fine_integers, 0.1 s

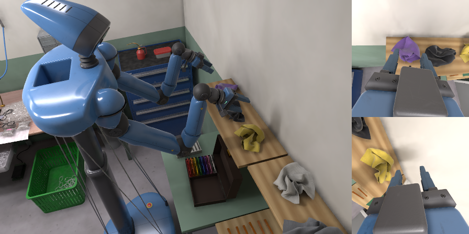R 649 -211 691, 85 -2 -53, 53 -10 84, 50. L 646 223 641, 76 -17 -62, -21 -98 1, 59. Base. Camera 201 -1064 1463, 12 75 -66, 97 -24 -9
64903,-21088,69113,17030,15250,9209,4993,64580,22328,64128,27283,-2890,13128,5902,0,0,0

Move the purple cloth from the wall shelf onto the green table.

64897,-21125,69109,17030,15248,9214,4993,63823,22067,60925,27903,-2523,12306,5403,-2,10,2
